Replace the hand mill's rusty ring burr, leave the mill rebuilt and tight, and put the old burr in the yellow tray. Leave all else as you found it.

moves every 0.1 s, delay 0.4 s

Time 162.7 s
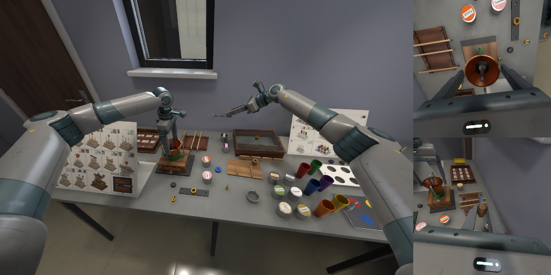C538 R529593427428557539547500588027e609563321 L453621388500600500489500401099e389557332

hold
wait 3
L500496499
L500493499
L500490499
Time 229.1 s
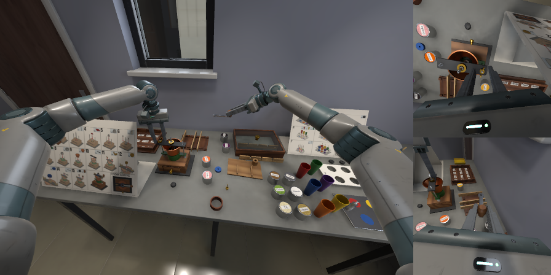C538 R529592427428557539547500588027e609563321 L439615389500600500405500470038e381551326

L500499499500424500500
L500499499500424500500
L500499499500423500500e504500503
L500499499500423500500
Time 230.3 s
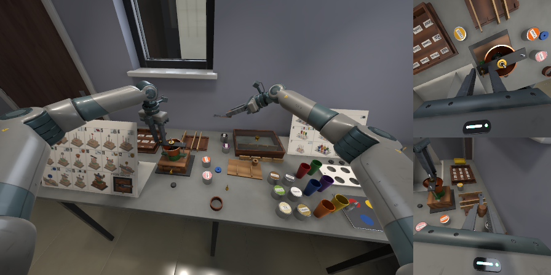C538 R529593427428557539547500588027e610563321 L439615389500600500597500474038e381552326

L500499499500424500500
L501499499500424500500
Re496502502 L501499498500424500500e503499502
L501499498500423500500
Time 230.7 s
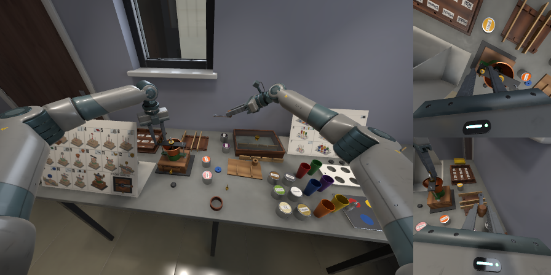C538 R529593427428557539547500588027e609563321 L439615389500600500583500556038e381551326

L500498499501432500500
L500498499501454500500
hold
hold
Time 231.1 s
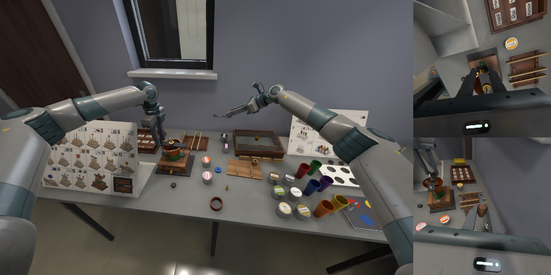C538 R529593427428557539547500588027e609564321 L439616389500600500512500599038e381552327

hold
hold
L501499499500500500462
hold
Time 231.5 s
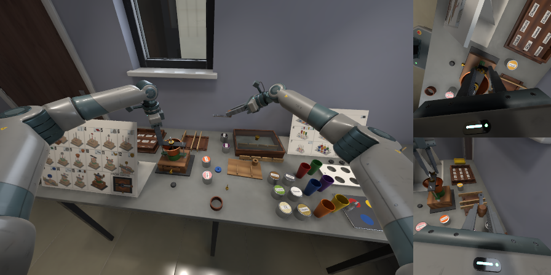C538 R529593427428557539547500588027e609563321 L439615389500600500454500589038e381551326

hold
hold
L500499499500502500500
L500499499500519500500
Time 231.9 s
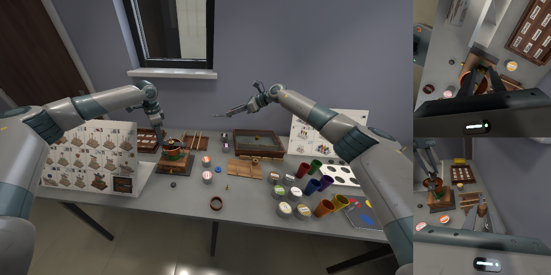C538 R529593427428557539547500588027e609563321 L439615389500600500452500588029e380551326

L500499499500542500500e502499501
L500499499500562500500
L500499499500571500500
L500499499500575500500
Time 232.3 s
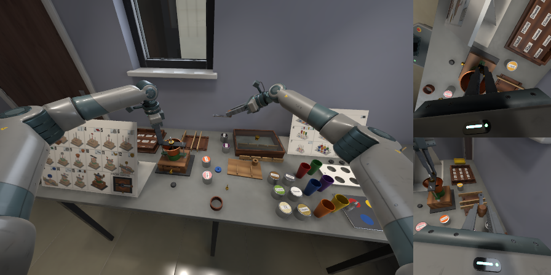C538 R529593427428557539547500588027e609563321 L439615389500600500454500589013e381551327

L500499499500576500500e503501502
L500499499500576500500
L500499499500576500500
L500499499500577500500
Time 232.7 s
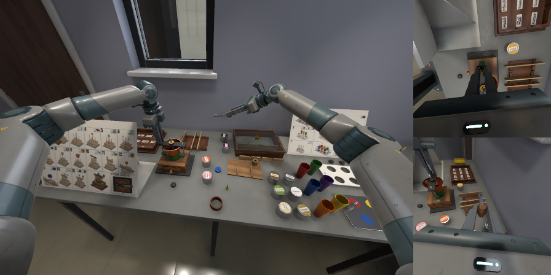C538 R529593427428557539547500588027e609563321 L439615389500600500517500599013e380551326

Re496502502 L500499499500577501500e504501503
L500499499500577501500
L500499499500576500500
L500499499500576500500e503500502
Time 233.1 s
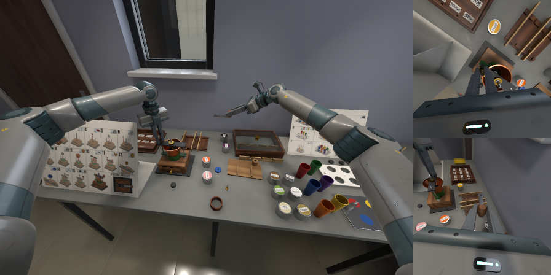C538 R529593427428557539547500588027e609563321 L439616389500600500585500552013e380552326

L500499499500577500500
L500499499500577500500
L501499499500577500500
Re496502502 L501499499500576500500e504500502
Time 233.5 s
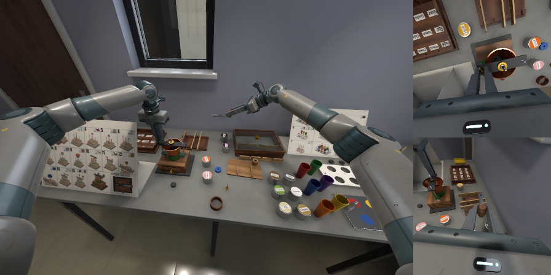C538 R529593427428557539547500588027e609563321 L439615389500600500595500469013e381552327

L501499499500576500500
L501499499500577500500
L501499499500577500500
Re496500502 L501499499500577500500e503501502
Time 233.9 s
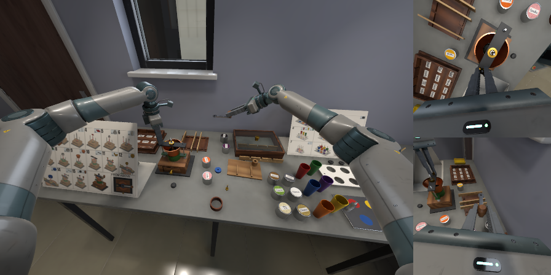C538 R529594427428557539547500588027e609563321 L439616389500600500539500408013e381553327

Re495504502 L501499499500577500500
L501499499500577500500
L501499498500576500500
L500499498500576500500
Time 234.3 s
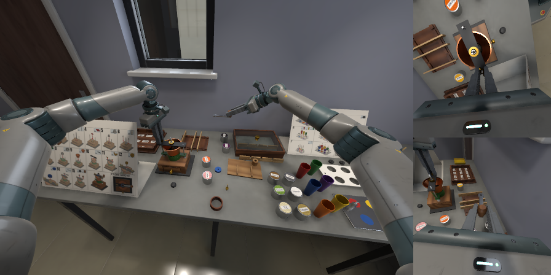C538 R529593427428557539547500588027e610563321 L439615389500600500456500410013e381552327

L500499498500576500500e503501502
L500499498500577500500
L500499498500564500500
L500499498500541500500
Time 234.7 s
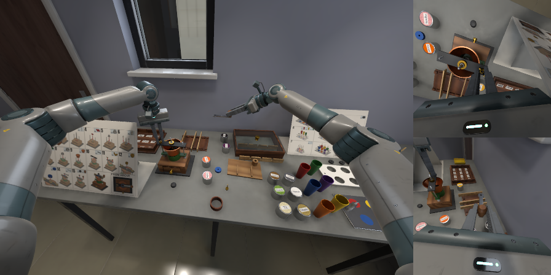C538 R530593427428557539547500588027e609564321 L439616389500600500403500474013e381552327

L500499498500520500500
hold
hold
hold
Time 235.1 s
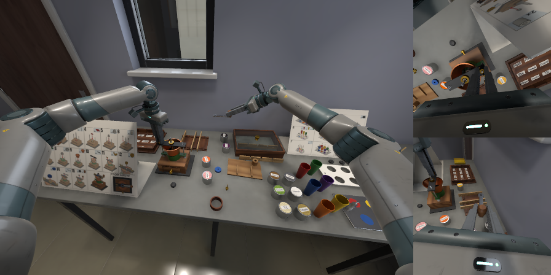C538 R529593427428557539547500588027e609563321 L439615389500600500414500551013e381552326

hold
L500499498500499500525
hold
hold
